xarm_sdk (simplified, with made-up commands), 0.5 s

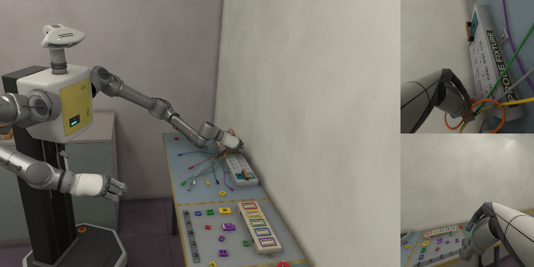R 537 -419 281, 43 60 -67, 90 -22 38, 8, tips 17 33 122, 19 68 124, 7 46 80, -11 44 71. L 824 405 66, 40 67 -62, -89 45 -8, 0, tips 18 -40 122, 19 -60 123, 7 -49 67, -11 -47 60. Base. Camera 967 -1196 901, -21 88 -42, 97 25 5
right.set_servo_cartesian([537.1, -418.5, 280.9, 150.6, -39.6, 95.8])
right.set_gripper_position(68)
right.move_thumb(16.8, 32.9, 122.0)
right.move_index(18.5, 68.3, 123.9)
right.move_middle(7.1, 46.5, 79.5)
right.move_ring(-11.1, 43.8, 70.9)
left.set_servo_cartesian([823.5, 404.8, 66.1, -172.4, 51.2, -111.1])
left.set_gripper_position(0)
left.move_thumb(17.9, -39.9, 122.2)
left.move_index(19.4, -60.5, 123.5)
left.move_middle(7.3, -48.7, 67.1)
left.move_ring(-10.8, -47.1, 59.7)
base.move(0.0, 0.0, 0.0)

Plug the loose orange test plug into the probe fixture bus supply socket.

right.set_servo_cartesian([537.3, -419.0, 280.6, 150.6, -39.6, 95.8])
right.set_gripper_position(65)
right.move_thumb(17.2, 33.1, 122.8)
right.move_middle(7.1, 46.5, 79.7)
right.move_ring(-11.1, 43.9, 70.7)
left.set_servo_cartesian([823.9, 404.0, 58.0, -172.3, 51.1, -111.0])
left.move_thumb(18.9, -51.0, 118.0)
left.move_index(21.1, -50.1, 118.2)
left.move_middle(7.2, -48.8, 67.0)
left.move_ring(-10.8, -47.2, 59.7)
